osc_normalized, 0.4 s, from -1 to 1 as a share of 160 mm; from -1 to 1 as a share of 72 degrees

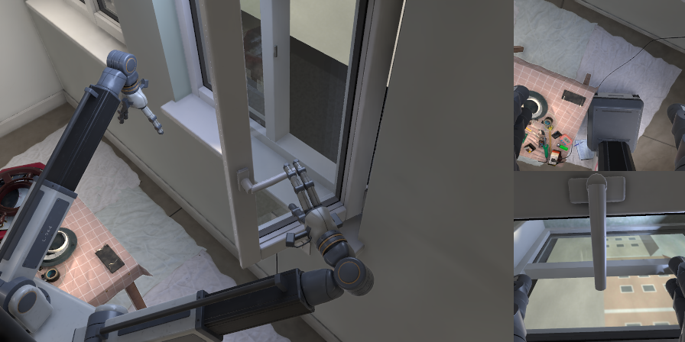R 468 -469 1317, 61 79 0, -1 1 100, 126, tips 0 -75 146, 12 73 147, -12 73 147. L 683 170 1090, 0 0 -100, 0 -100 0, 126, tips 0 75 145, 12 -74 147, -12 -74 147. Camera -146 -728 2147, 57 33 -75, 45 -89 -5

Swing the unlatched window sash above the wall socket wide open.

[-0.159, -0.175, -0.007, 0.017, -0.016, -0.050, -1.00, 0.000, 0.000, 0.000, 0.000, 0.000, 0.000, 0.000, 0.000, 0.000, 0.000, -0.001, 0.000, 0.000, 0.000, 0.000, -1.00, 0.000, 0.000, 0.000, 0.000, 0.000, 0.000, 0.000, 0.000, 0.000]
